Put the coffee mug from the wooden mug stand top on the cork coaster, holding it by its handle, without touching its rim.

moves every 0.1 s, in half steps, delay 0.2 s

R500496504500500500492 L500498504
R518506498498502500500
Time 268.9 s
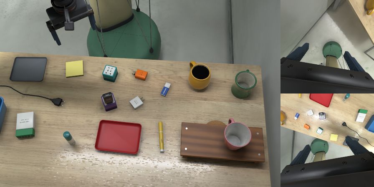C562 R441707417500600500411500454110e324671460 L577719513500600500411500454110e622606617

R545522489492506499479
R576538479488508497500
R593548473486510498488
R603552470483512496500
R607556469481514496487e594510447
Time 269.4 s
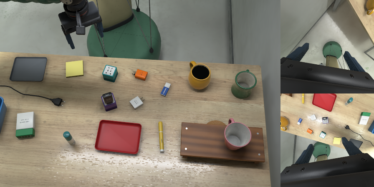C562 R451713413501600495409499458079e330672455 L577719513500600500411500454110e622606617

R607554469481514496500e595506451
R605554469481512496488
R605552469481512496500
R605554469481512496489
R603556468481512494500
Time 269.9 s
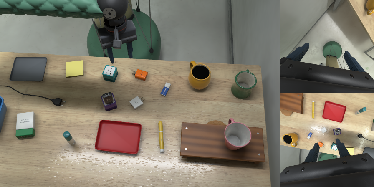C562 R481729404502598478405495470052e356675441 L577719513500600500411500454110e622606617

R603554468481512494491
R603556468483512496500
R601554470483514496494
R599556470481514496500
R603558470481512494493
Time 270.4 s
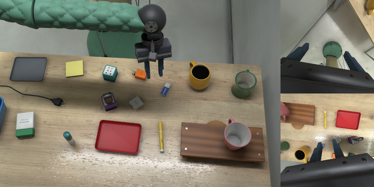C562 R505743396502594466402495481026e377679435 L578720513500600500411500454110e622606617

R601560468481512496500
R597560466481512496494e623534498
R599558468481512496500 Le502500480
R597556468483512494495
R597564470483512496500
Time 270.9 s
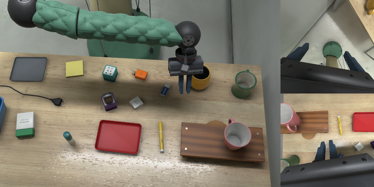C562 R531759387499588452400496493013e405687432 L578719513500600500411500454110e622605617

R599554466481512496494
R591562469483512496500
R581576470483510496500
R557586471487508495500
R527590475492504497500
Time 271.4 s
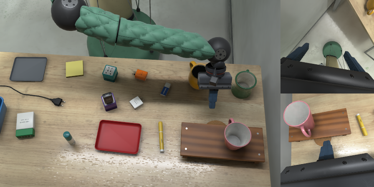C562 R556776379496581441400498504000e434698436 L578720513500600500411500454110e622605617

R506580479
R494564487 L494496501
R493536493 L496496500
R494514497
hold
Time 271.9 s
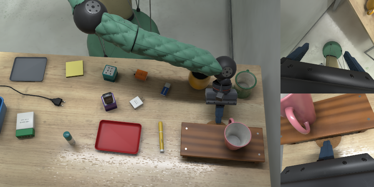C562 R562797374496578437400500507000e449711442 L578719513500600500411500454110e622605617

hold
hold
hold
R496496500
R494494501
hold
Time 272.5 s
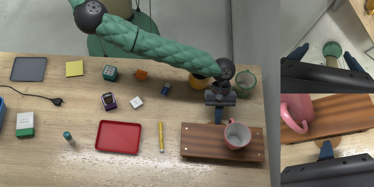C562 R562797374496578437400500507000e449712442 L578720513500600500411500454110e622605617

R494494503
hold
R496496500
hold
R498498500
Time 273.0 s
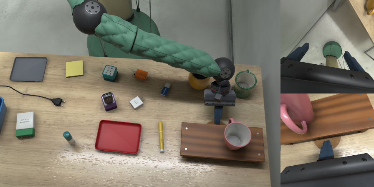C562 R562797374496578437400500507000e448711442 L578719513500600500411500454110e622605617

R498500498
R498502496498500500500
R496504496
R496504498498500500500
R496504496
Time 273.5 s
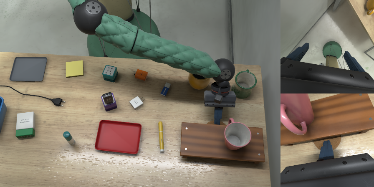C562 R562798373496577437400500507000e449712442 L578720513500600500411500454110e622605617

R498504496
R498504498
R498504498
R498504498
R496496502
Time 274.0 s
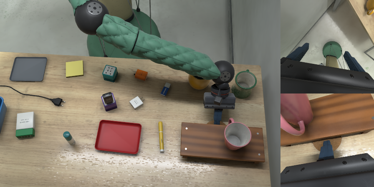C562 R562800372495577436400500507000e449713443 L578719513500600500411500454110e622605617

hold
hold
hold
hold
hold
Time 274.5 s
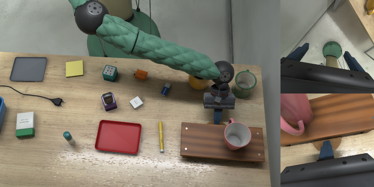C562 R561800372495577436400500507000e449713443 L578720513500600500411500454110e622605617

hold
R498498500
R498502500
R498506502
R496506504502500500500
R497506508506500499500
R497506512510500499500
R500508516514500498500
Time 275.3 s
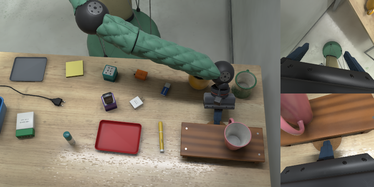C562 R561800372496577436400500507000e450713443 L578719513500600500411500454110e622605617

R500508520516500498500
R501508524520500498500
R499508526522500499500
R499508528524500499500
R499508528524500499500
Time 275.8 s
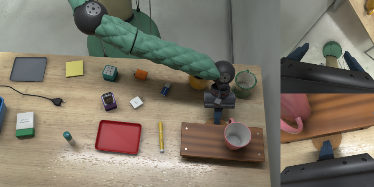C562 R562800375497584446400500507000e449713443 L578719513500600500411500454110e622605617

R499508526524500497500
R499508526524500497500
R499508524520500498500
R498508520516500500500
R498506516512500501500
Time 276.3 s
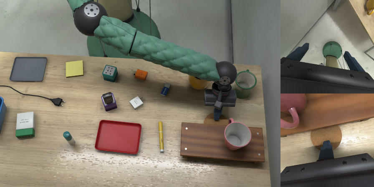C562 R563801381498593463400500507000e448715443 L578720513500600500411500454110e622605617

hold
hold
R496500504502500500510
R498476504502498500507
R498446502502496500509
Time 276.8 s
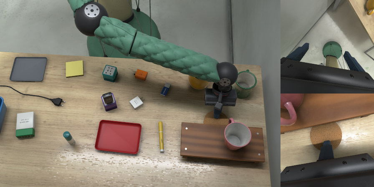C562 R563801383497595469400500507000e448715443 L578720513500600500411500454110e622605617

R500412498504494500500
R500396496506494499516
R505384491506492499500
R508388485508490499525
R515402472510486501500
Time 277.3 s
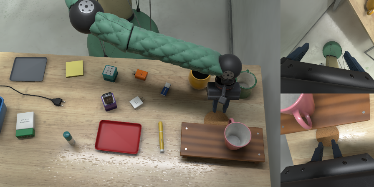C562 R563783382499596471400500503027e446708440 L578719513500600500411500454110e622605617

R521418459514484500514
R525450457514484500500
R522476461512486499500
R512492478506490499500
hold
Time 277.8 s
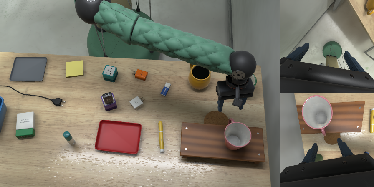C562 R569764372502598483401500489062e456698443 L578720513500600500411500454110e622605617

R494496501
hold
R496502500500500500486
R497526494
R499554490498500498475
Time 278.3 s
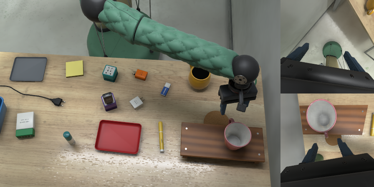C562 R570764371502599483401500487062e457697443 L578719513500600500411500454110e622605617

R499572488
R499572488498500500496
R497562490500500500500
R495540495
R494518499
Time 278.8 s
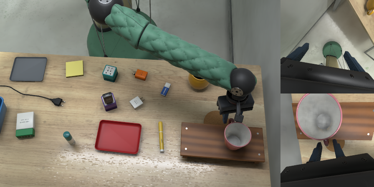C562 R570781368502598483401500487034e463706447 L578720513500600500411500454110e622605617

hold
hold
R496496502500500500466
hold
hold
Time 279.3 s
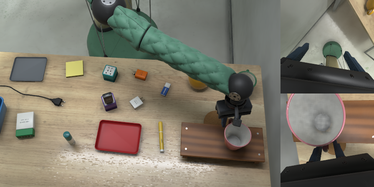C562 R570784367503598483401500487034e464707448 L578719513500600500411500454110e622605617

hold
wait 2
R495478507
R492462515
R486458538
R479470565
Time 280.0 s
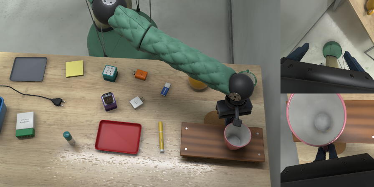C562 R570783367502599483401500487010e464707448 L578720513500600500411500454110e622605617

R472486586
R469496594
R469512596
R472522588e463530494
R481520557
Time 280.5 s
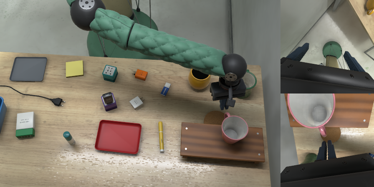C562 R564778386503598482401500487000e443704439 L578719513500600500411500454110e622605617

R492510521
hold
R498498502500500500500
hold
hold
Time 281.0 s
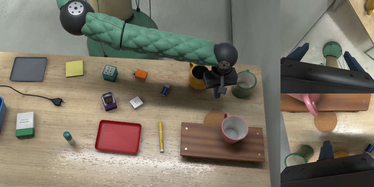C562 R562781395502598483401500487000e439707438 L578720513500600500411500454110e622605617

R502498482500496500540
R507502461500494500500
R512504448500492500500
R514504446500490500500
R510502452500490500500
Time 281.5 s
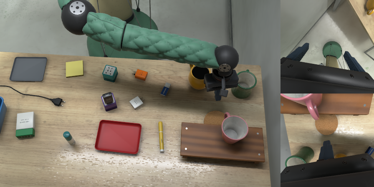C562 R563781391503598483401500485006e441707439 L578719513500600500411500454110e622605617

R506500463500494500500
R502498480
hold
hold
hold
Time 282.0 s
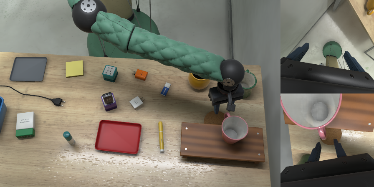C562 R566783380503599484402500479040e448708441 L578720513500600500411500454110e622605617

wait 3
R498496502
hold
R498496502
hold
hold
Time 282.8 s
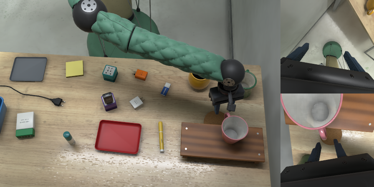C562 R566783380503599483402500479040e449707441 L578719513500600500411500454110e622605617

R502498482500498498495
R506500463500498498492
R505500459
R504500469
R500498482498500500500
hold
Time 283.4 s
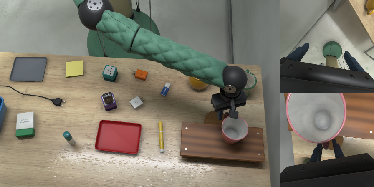C562 R567784374504599484402501478032e453708443 L578720513500600500411500454110e622605617

hold
R494496503500500500468
R496496502
hold
hold
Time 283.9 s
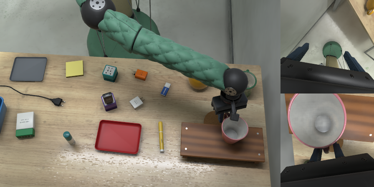C562 R567784372504598483402500478024e455708444 L578719513500600500411500454110e622605617

hold
hold
R496492502
R496486502
R498480500
R498476500
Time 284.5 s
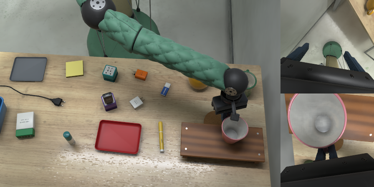C562 R568784372504599483402500478010e456708444 L578720513500600500411500454110e622605617

R496482502
R496488502
R496494502
hold
R496494504498500498500
R492494517
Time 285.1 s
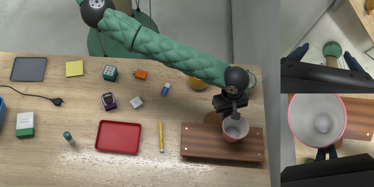C562 R568781372504599484402500478010e455706444 L578719513500600500411500454110e622605617

R487492530
R483492544
R480490555
R478492569
R474494574500500500500
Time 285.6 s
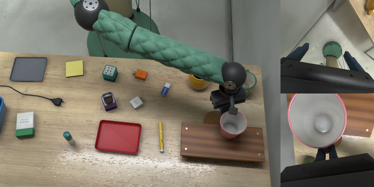C562 R566780377504598483402500478010e449706441 L578720513500600500411500454110e622605617

R474508570
R477524559
R484542536
R491548509
R496542496
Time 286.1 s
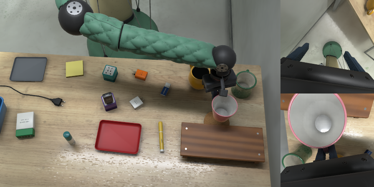C562 R561782394504598482402500478010e437707438 L578719513500600500411500454110e622605617

R498530496
R498514498
hold
hold
R496494500
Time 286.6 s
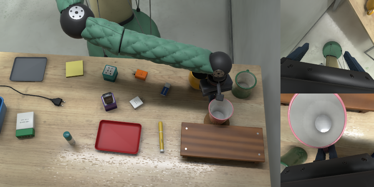C562 R560793394504598483402500479010e437712439 L578720513500600500411500454110e622605617

hold
hold
R498496500
R498500500
R498504502
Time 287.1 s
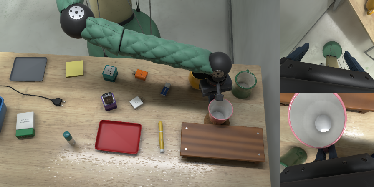C562 R560793394504598483402500478010e437712439 L578720513500600500411500454110e622605617

R498506502
R498506500
R498504500
R498502500
R498500502
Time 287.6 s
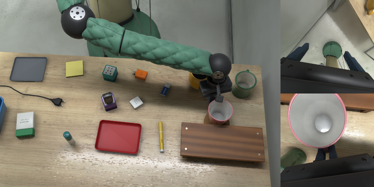C562 R560795394504598483402500478010e438713439 L578720513500600500411500454110e622605617

R496494502
hold
hold
R498496500
hold
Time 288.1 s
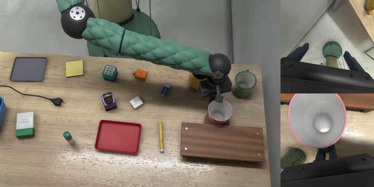C562 R560795394504598483402500478010e438713439 L578720513500600500411500454110e622605617

hold
R498496502500500500514
hold
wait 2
R496490500
R496468504
